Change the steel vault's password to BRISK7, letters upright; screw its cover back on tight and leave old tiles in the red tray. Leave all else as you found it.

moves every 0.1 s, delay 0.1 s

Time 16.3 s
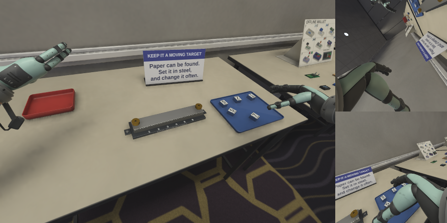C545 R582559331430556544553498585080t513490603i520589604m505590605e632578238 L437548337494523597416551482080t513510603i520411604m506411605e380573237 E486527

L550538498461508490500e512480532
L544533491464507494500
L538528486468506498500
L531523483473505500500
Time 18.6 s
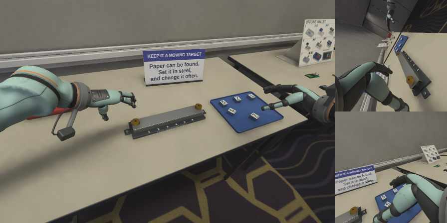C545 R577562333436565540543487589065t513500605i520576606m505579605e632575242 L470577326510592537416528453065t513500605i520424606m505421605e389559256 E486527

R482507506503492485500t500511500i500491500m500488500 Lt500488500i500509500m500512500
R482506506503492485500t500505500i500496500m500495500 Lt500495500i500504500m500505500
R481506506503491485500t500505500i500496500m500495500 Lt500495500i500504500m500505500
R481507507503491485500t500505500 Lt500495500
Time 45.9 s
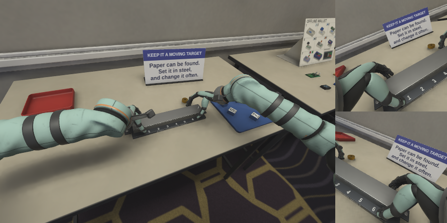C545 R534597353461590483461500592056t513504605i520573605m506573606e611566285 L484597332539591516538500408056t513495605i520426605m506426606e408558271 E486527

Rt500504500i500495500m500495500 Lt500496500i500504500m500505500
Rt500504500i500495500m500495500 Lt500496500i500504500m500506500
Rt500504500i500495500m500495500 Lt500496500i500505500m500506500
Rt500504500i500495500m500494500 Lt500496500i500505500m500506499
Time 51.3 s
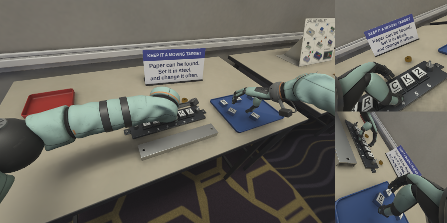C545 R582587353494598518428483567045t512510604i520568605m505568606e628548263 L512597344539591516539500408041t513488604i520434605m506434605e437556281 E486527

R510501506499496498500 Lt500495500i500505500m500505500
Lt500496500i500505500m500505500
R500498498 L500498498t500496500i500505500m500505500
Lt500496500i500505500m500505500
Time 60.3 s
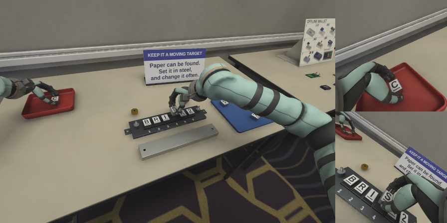C545 R513590344478597492464499593026t514519605i521557606m506558605e600560295 L394598359540590519540501408040t513487605i520434605m505434605e388553255 E486527

hold
hold
R500498500
hold
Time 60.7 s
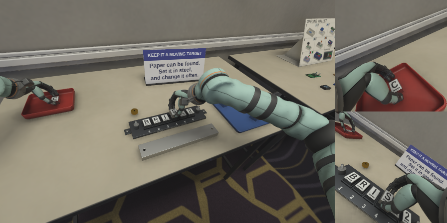C545 R513591344477597493464499593026t514519605i521557606m506558605e600560295 L393598359540590519540501408040t513487605i520434605m505434605e388553255 E486527

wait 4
R501498499
hold
R501498499
hold
hold
R501503500499499500500
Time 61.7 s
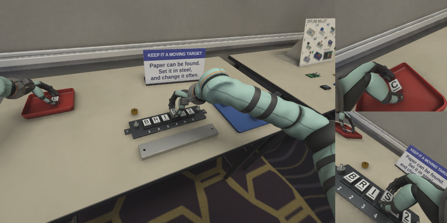C545 R514591344477597493463499593026t514519605i521557606m506558605e600560295 L393598359540590519540501408040t513487605i520434605m505434605e388553255 E486527

R501507500498498499500
R500507500499498499500
R500506499
R501506499t500511497m499496499
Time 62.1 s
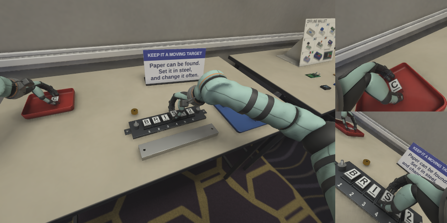C545 R514595344478597490461501592026t514519605i521557606m506558605e600562295 L393598359540590519540501408040t513487605i520434605m505434605e388553255 E486527

R501505499
hold
hold
hold
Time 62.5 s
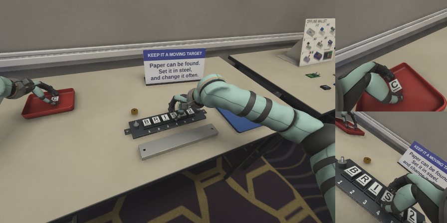C545 R514596344478597490461500592025t513520604i521558606m505558605e600563295 L393598359540590519540501408040t513487605i520434605m505434605e388553255 E486527

R500499499t500505499i499497499m500498499 L501487498
Rt501500500i500499500m500499500 L503476498t500502500i500498500m500498500
Rt500499500i500501500m500501500 L515471497502499502500t500503500i500497500
Rt500499500i500502500m500502500 L531472496505499504500m500498500e496480496
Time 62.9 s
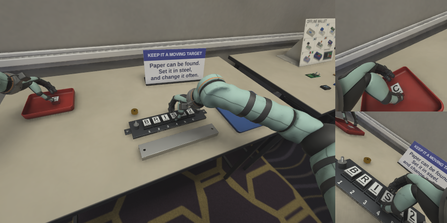C545 R514596344478597491461500592028t513518604i520558606m505558605e600563295 L396590359539590520541503409043t513488605i520433605m505433605e387549254 E486527

Rt500499500i500503500m500503500 L542479495506499506500e498482497
Rt500498500i500503500m500504500 L549487494507498507500
Rt500492500i500509500m500509500 L552492495507498507500
R501496499t500493500 L552493495507498507500
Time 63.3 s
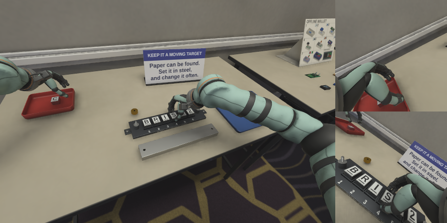C545 R514596344478597490461500592035t513515604i520563606m505563605e600563295 L416584357528591530542517411045t513490605i520432605m505432605e386543253 E486527

R501487499 L552492495508498506500
R504477499 L552492494507498506500
R518473500501498500500 L552493494506498505500
R534475501502497499500 L552494495505499504500e524504523
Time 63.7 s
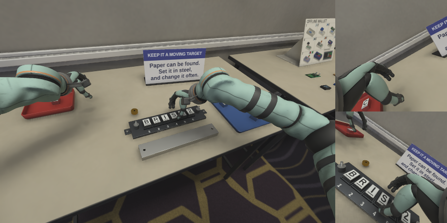C545 R517589344479597491460500592046t513510604i520568606m505569605e603558294 L439582356519589541543530415045t513490605i520431605m505432605e393545260 E486527

R545482501502496499500t499500500 L552495495503499504500e527502524
R550487501502495498500 L552497495502499503500e530504524
R551490501502496498500 L551498495e532505522
R550491502502496498500 L550499496e534503521
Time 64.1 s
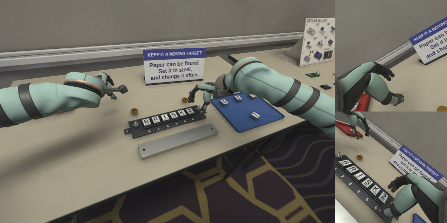C545 R541583346481598493454497589046t512510604i520568606m505569605e616551283 L464581354514589544542535416045t513490605i520431605m505432605e404546270 E486527

R551493501502495498500 L550500495499501499500
R551496501502495498500 L549501496497501497500
R551498502503496498500 L549501496495502496500
R551500502503496497500 L549502496495502495500e538502512
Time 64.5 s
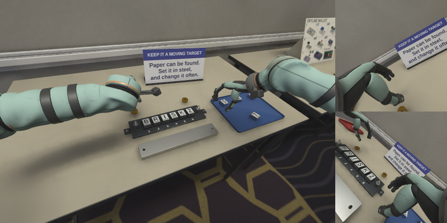C545 R561581347484599495448495586046t512510604i520568606m505569605e625543270 L484581353518590540542530414045t513490605i520431605m505432605e420547277 E486527

R551502501502496497500 L549504496494502494500e539501510
R551504500502495498500 L548504496493502494500e539503508
R551505501502495498500 L548505496492503493500e539505506
R551505501503496497500 L548505496492503492500e540505504
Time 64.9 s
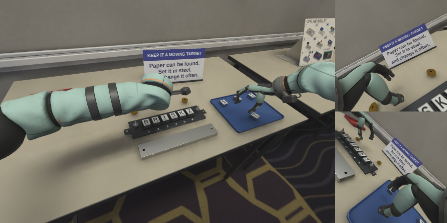C545 R584584349487599498443494582046t512510604i520568606m505569605e628536262 L506584352527592529541516410045t513490605i520431605m505432605e437548281 E486527

R551507500503496497500 L548504496493502493500e543504501
R548507500502495498500 L546506496493502493500e543505498
R539506499502496498500 L537512496494502494500
R528504498501498498500 L525518497496502496500
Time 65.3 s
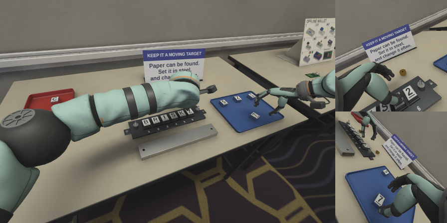C545 R604588350489599501437493578046t512510604i520568606m505569605e628538260 L526589350537591518539502408045t513490605i520431605m505432605e454550281 E486527

R514501498 L511519498
R502498498501499499500 L501517498
L498510498
R499498497500500500500
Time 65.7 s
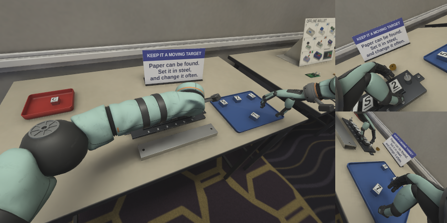C545 R608588350490600501436493577046t512510604i520568606m505569605e629539260 L529597350539591516539500408045t513490605i520431605m505432605e458555280 E486527

hold
Lt500497500i500503500m500503500
Lt500494500i500505500m500505500
Li500505500m500505500
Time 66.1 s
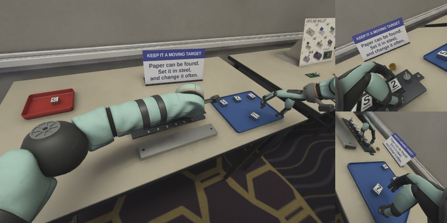C545 R608588350490600501436493577046t512510604i520568606m505569605e629539260 L529597350539591516539500408039t513487605i520435606m505435605e457555280 E486527

Lt500495500i500505500m500505500
Lt500496500i500505500m500505500
Lt500496500i500506500m500505500
Lt500496500i500506500m500505500
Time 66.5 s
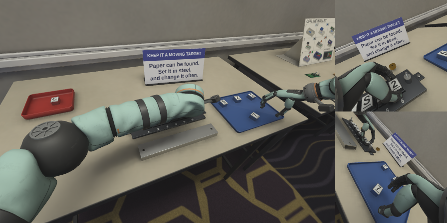C545 R608588350490600501436493577046t512510604i520568606m505569605e629539260 L529597350539591516539500408030t513482605i520440606m505439606e457555280 E486527

Lt500495500i500501500m500501500
Lt500498500
Lt500496499i500504499m500503499
Lt500493498i499507499m500506498
Lt501490497i499509498m500508497
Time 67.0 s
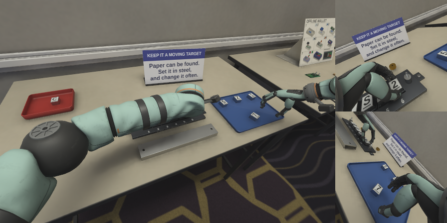C545 R608588350490600501436493577046t512510604i520568606m505569605e629539260 L529597350539591516539500408027t513480605i520441606m505440606e457555280 E486527

L500497498
L500489498i499507498
L500481498
L499478498m499505499
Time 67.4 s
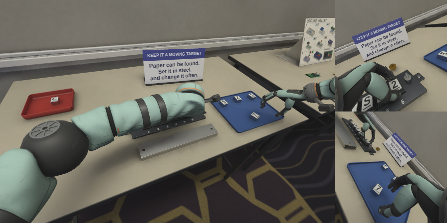C545 R608588350490600501436493577046t512510604i520568606m505569605e629539260 L529594350539591516538500408025t512480604i520442605m506442605e458553280 E486527

L499480498t501489498
L498486498
hold
L499496499
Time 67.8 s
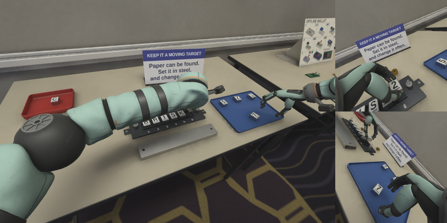C545 R608588350490600501436493577046t512510604i520568606m505569605e629539260 L529588350539591516538500408025t512480604i520442605m505442605e457551281 E486527

hold
hold
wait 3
R499497497 L498498498
hold
